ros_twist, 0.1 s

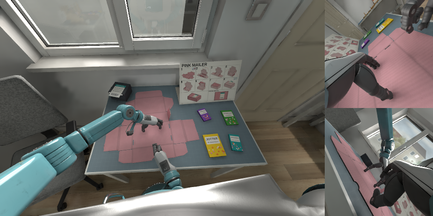R 324 -24 41, 69 0 -72, 68 34 65, 23, tips 14 21 105, 16 76 108, 6 43 74. L 467 2 17, 2 0 -100, -10 99 -1, 84, tips 15 2 124, 21 -96 126, 4 -98 125. Base. Camera 134 -11 655, 60 -9 -80, -15 -99 0

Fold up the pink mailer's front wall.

right_twist: {linear: {x: 0.000, y: 0.000, z: 0.000}, angular: {x: 0.00, y: 0.00, z: 0.00}}
right_gripper: {position: 0.027}
right_thumb: {thumb_x: 0.009, thumb_y: -0.011, thumb_z: 0.001}
right_index: {index_x: 0.000, index_y: 0.000, index_z: 0.000}
right_middle: {middle_x: 0.000, middle_y: 0.000, middle_z: 0.000}
left_twist: {linear: {x: 0.000, y: 0.000, z: 0.000}, angular: {x: 0.00, y: 0.00, z: 0.00}}
left_gripper: {position: 0.082}
left_thumb: {thumb_x: 0.000, thumb_y: 0.000, thumb_z: 0.000}
left_index: {index_x: 0.000, index_y: 0.000, index_z: 0.000}
left_middle: {middle_x: 0.000, middle_y: 0.000, middle_z: 0.000}
cmd_vel: {linear: {x: 0.000, y: 0.000}, angular: {z: 0.00}}
